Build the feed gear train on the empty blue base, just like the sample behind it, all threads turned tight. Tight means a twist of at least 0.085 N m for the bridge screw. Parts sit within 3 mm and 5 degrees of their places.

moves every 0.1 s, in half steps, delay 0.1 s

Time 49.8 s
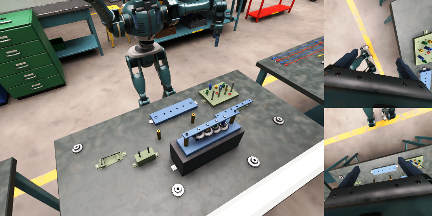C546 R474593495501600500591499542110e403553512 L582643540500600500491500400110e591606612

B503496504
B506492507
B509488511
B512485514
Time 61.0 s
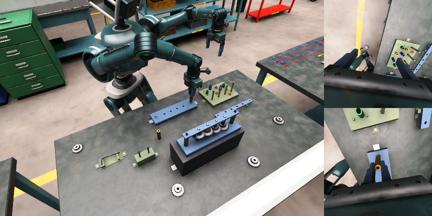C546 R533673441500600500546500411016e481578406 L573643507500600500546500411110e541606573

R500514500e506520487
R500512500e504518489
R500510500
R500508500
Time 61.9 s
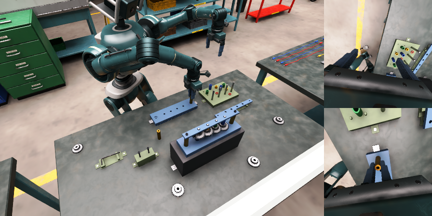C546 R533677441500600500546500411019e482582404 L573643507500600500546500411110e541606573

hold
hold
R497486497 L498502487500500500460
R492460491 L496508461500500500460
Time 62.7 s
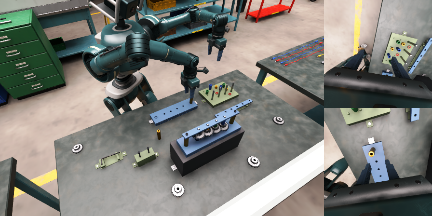C546 R525664430504600501543499410046e470572394 L571647489500600500546500411069e549606559

R433478413505508491500e408478420 L488532395499500497460e529498415
R433490413503508490500e402508405 L487536397498500499462
R432498411503508490500e395540397 L486536399
R431504413505508491500e385562400 L488540400500502500500
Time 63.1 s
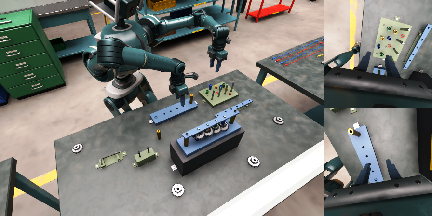C546 R511661412512599504538499407046e449573374 L568654467500600500546500411033e554607540

R433504413505508491500e377574412 L489542404
R432502411503510490500e368580428 L489540410
R432502411503510490500e365578450 L490536432
R434502411503508490500e364570471 L494532460
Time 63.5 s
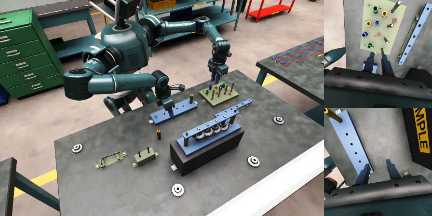C546 R496662393520598506531499405046e421589358 L566662449500600501546501411022e555610523

R434502411503508490500e368576487 L499524483
R432502411504510489500 L500516494
R432506411503510490500 L501508498
R434506411503508490500
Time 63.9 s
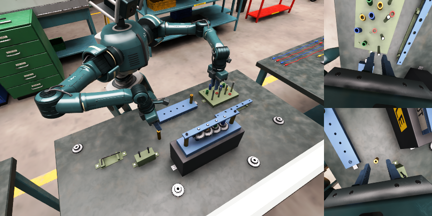C546 R482663374529596507525499403046e393604359 L566666446500600500546500411022e555611520

R441508422502506492500
R454510439502506494500
R472510462501504496500
R488504484
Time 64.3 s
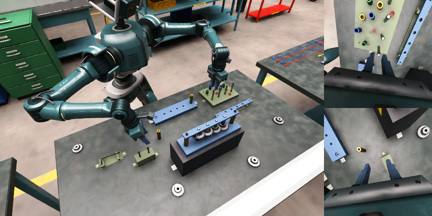C546 R473664362533594507521500402046e381611363 L566666446500600500546500411022e555611520

hold
hold
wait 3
R502500501
hold
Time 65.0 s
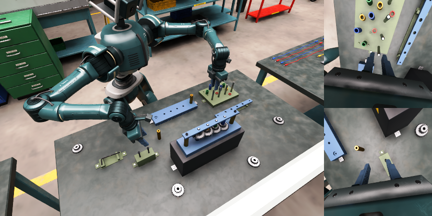C546 R472665361534594507521500402046e379612364 L566666446500600500546500411022e555611520

hold
hold
L499508496
L500518494
L500534494
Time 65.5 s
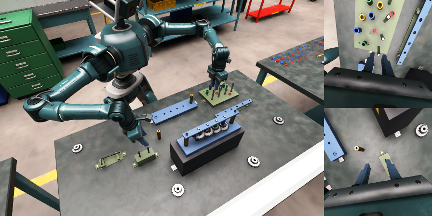C546 R472665361534594507521500402046e379612364 L566667446500600500546500411022e555612520

L499544497
L498544499
L500538500
L500524500
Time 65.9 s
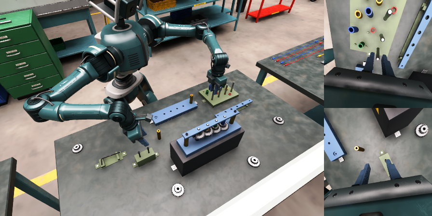C546 R472665361534594507521500402046e379612364 L566676445500600500546500411022e554616519

L500512500
hold
hold
L500500500500500500478
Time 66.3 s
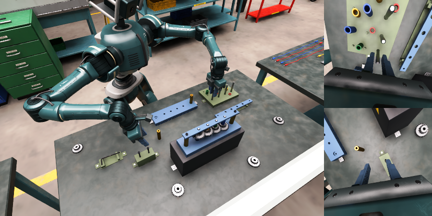C546 R472665361534594507521500402046e379612364 L566678445500600500546500411022e554617519

hold
hold
hold
hold
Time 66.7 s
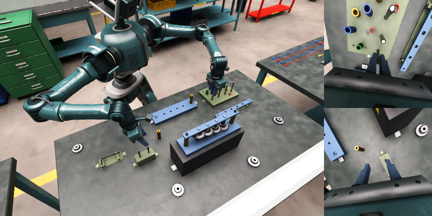C546 R472665361534594507521500402046e379612364 L566678445500600500546500411009e554617519

hold
L500474500
L496444499
L478422491
L455416483
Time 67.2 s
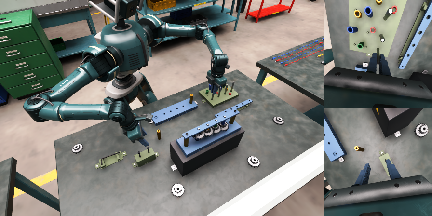C546 R472665361534594507521500402046e379612364 L565671445500600500546500411009e554613519

L436416475
L424426474
L416442469500500500500
L408458466
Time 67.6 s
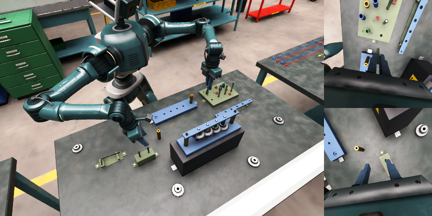C546 R472665361534594507521500402046e379612364 L551654440500600500546500411009e553605514

L402476464
L398490463
L398496463
L398498463498500499500
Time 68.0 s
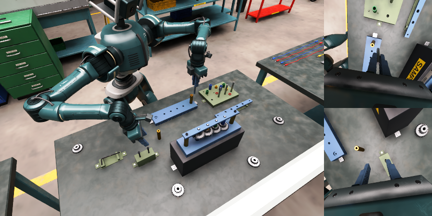C546 R472665361534594507521500402046e379612364 L533650433500600501546501411009e551603505

L397506462e472490438
L400516464
L406534466
L412550467
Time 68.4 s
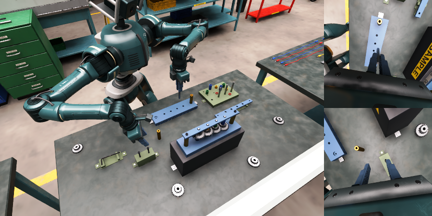C546 R472665361534594507521500402046e379612364 L508652425500600500546500411009e543603489

L424562474
L440562478
L463552486
L483538494
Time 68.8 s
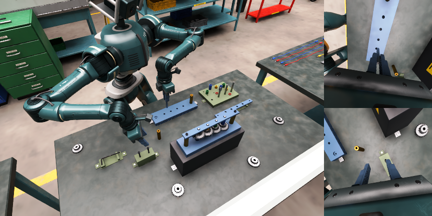C546 R472665361534594507521500402046e379612364 L494665419500600501546501411009e537609479

L496522499
L499512502
hold
hold
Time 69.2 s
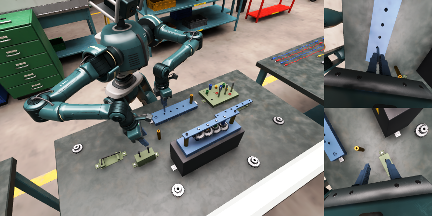C546 R472665361534594507521500402046e379612364 L492669419500600500546500411009e537610479

hold
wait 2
L498508499
L496516501
L496518501
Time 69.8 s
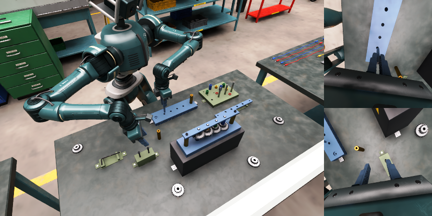C546 R472665361534594507521500402046e379612364 L492671419500600500546500411009e537611479

L498514499
L500514500
L500514500
L500520500
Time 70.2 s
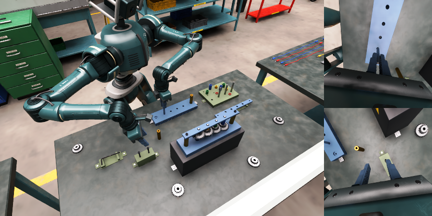C546 R472665361534594507521500402046e379612364 L492674419500600501546501411009e537613479

L500526500
L500524500
L500514500
L500506500
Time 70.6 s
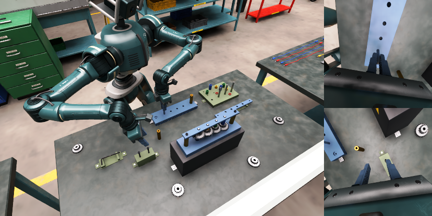C546 R472665361534594507521500402046e379612364 L492678419500600500546500411009e537615479

hold
hold
L500502500500500500513
hold
hold
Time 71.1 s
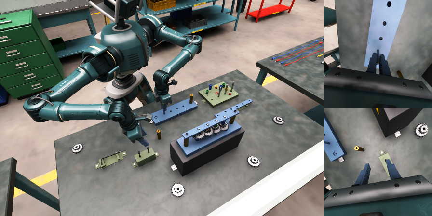C546 R472665361534594507521500402046e379612364 L492679419500600500546500411018e536615479

hold
L500484500
L500460500
L517442506
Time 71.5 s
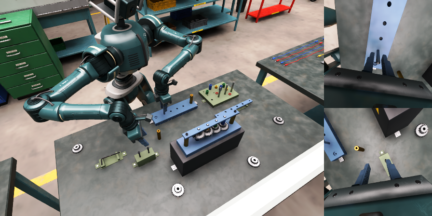C546 R472665361534594507521500402046e379612364 L492676419500600500546500411022e537613479

L545440517
L573452528
L592470534
L602484537
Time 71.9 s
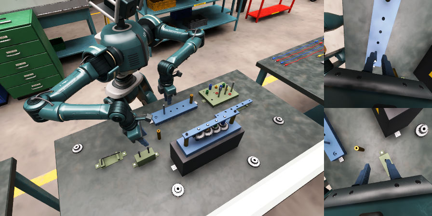C546 R472665361534594507521500402046e379612364 L503665423500600500546500411022e544608489

L603492538
L601496539
L601498539
L603498539
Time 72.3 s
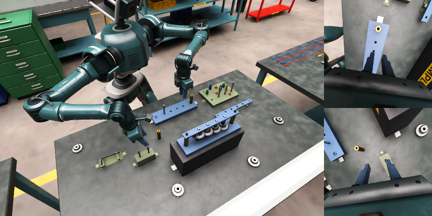C546 R472665361534594507521500402046e379612364 L524663431500600500546500411022e551608504

L603498538
L603498538
L602498537
L601500539502500501500
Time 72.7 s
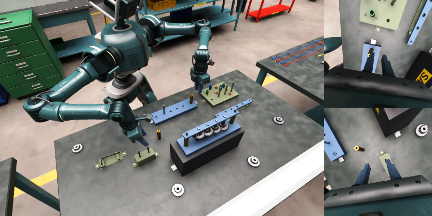C546 R472665361534594507521500402046e379612364 L544663438500600499546500411022e553608513

L601502539
L600506536
L594508534
L575514528
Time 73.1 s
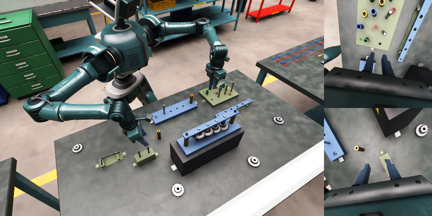C546 R472665361534594507521500402046e379612364 L568664447500600500546500411022e555610522

L547520517
L521520507
L508514502
L502508501
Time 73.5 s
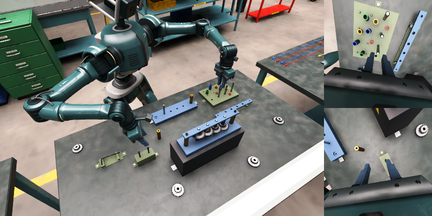C546 R472665361534594507521500402046e379612364 L577667451500600500546500411022e555611523

hold
hold
hold
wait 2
L500514500
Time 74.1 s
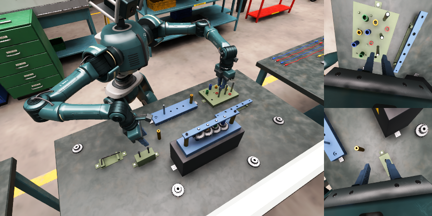C546 R472665361534594507521500402046e379612364 L577668451500600500546500411022e555612523

L500530500
L499544502
L500546500
L500534500
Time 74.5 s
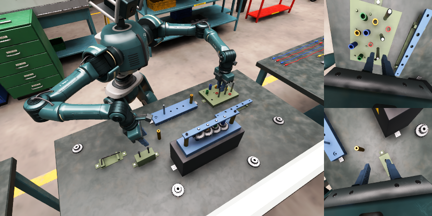C546 R472665361534594507521500402046e379612364 L577676451500600500546500411022e555615522

L500516500
hold
hold
L500500500500500500478
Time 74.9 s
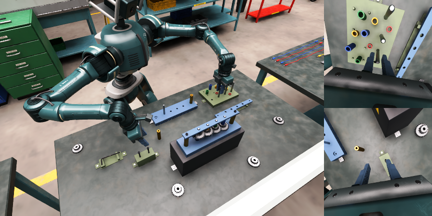C546 R472665361534594507521500402046e379612364 L577678451500600500546500411022e555616522

hold
hold
hold
hold
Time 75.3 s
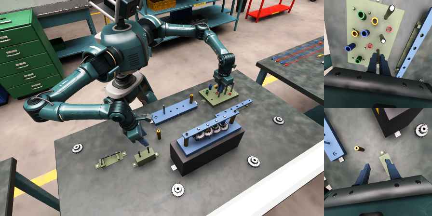C546 R472665361534594507521500402046e379612364 L577678451500600500546500411009e555616522

hold
L500474500
L496444499
L474420490
L449416482
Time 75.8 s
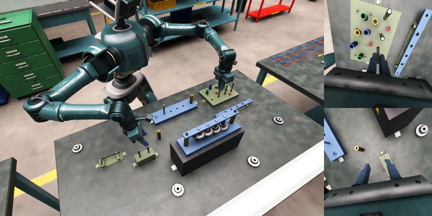C546 R472665361534594507521500402046e379612364 L575668450500600500546500411009e555612523

L431422474e497458491
L421432470e495460482
L409446469500500500500
L404460467
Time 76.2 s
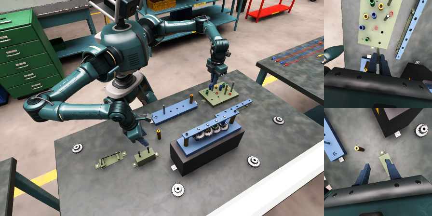C546 R472665361534594507521500402046e379612364 L558654444500600500546500411009e554604519

L398474463
L398484463
L397488462
L397490462
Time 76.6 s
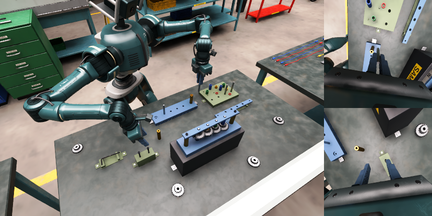C546 R472665361534594507521500402046e379612364 L539650437500600500546500411009e553602512

L397500462
L397512462
L404534465
L412552467498500499500
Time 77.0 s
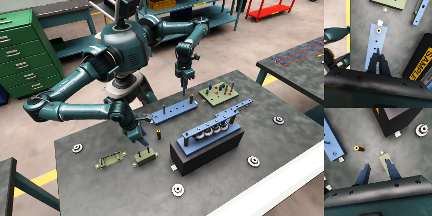C546 R472665361534594507521500402046e379612364 L517651429500600500546500411009e548601499

L424566474e476520450
L438568478e478526457
L463554486
L483540494499500502500
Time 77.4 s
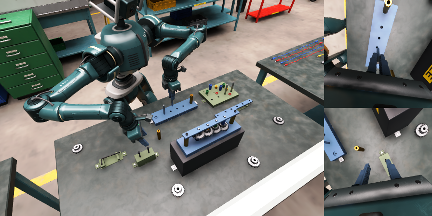C546 R472665361534594507521500402046e379612364 L502665424501600500546500411009e542607487

L498524499
L502514501
L500504500
hold
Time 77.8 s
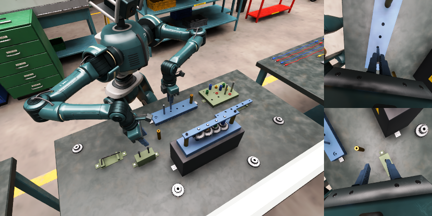C546 R472665361534594507521500402046e379612364 L502669424500600500546500411009e542609487

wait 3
L500508500
L499516502
L499516502
L500514500
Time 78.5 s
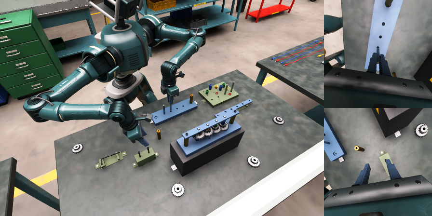C546 R472665361534594507521500402046e379612364 L501671424500600500546500411009e542610486

L500514500
L500514500
L500520500
L500526500
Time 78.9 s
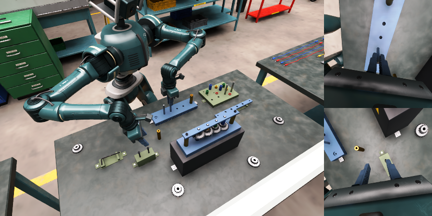C546 R472665361534594507521500402046e379612364 L501674424500600500546500411009e542612486

L500522500
L500514500
hold
L499502502
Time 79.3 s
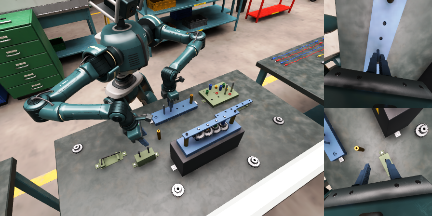C546 R472665361534594507521500402046e379612364 L501678424500600500546500411009e542614486

hold
hold
L500502500500500500513
hold
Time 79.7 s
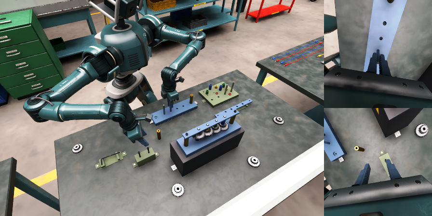C546 R472665361534594507521500402046e379612364 L501678424500600500546500411010e542614486

hold
hold
L500494500
L500472500
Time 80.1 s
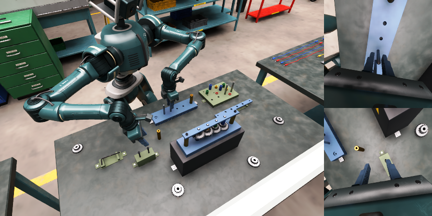C546 R472665361534594507521500402046e379612364 L501678424500600500546500411022e542614486

L506448502
L532440512
L564446523
L586464532
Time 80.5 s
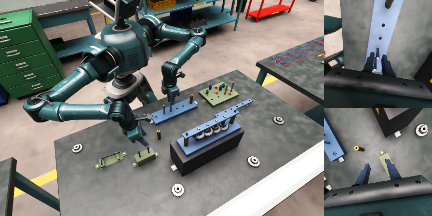C546 R472665361534594507521500402046e379612364 L506668426500600499546499411022e545608492

L597478538502500501500
L603490539
L605494538
L605498540
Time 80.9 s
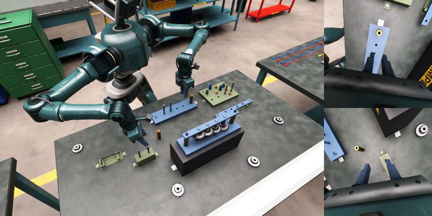C546 R472665361534594507521500402046e379612364 L526664433500600500546500411022e552607506

L603498539
L603498539
L603498538
L603498538
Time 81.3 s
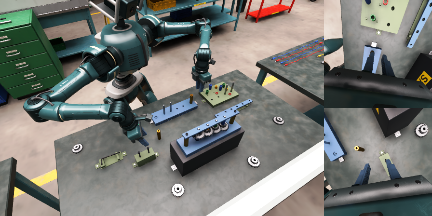C546 R472665361534594507521500402046e379612364 L546663441500600500546500411022e554607516

L603498538
L603500538
L603504539502500501500
L597506538
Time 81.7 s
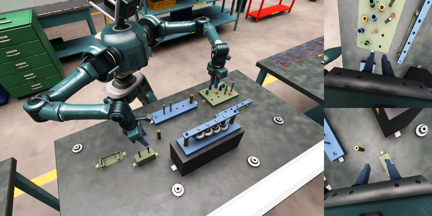C546 R472665361534594507521500402046e379612364 L571663450500600499546500411022e555609524

L588510533
L562516522
L536520512
L513518504
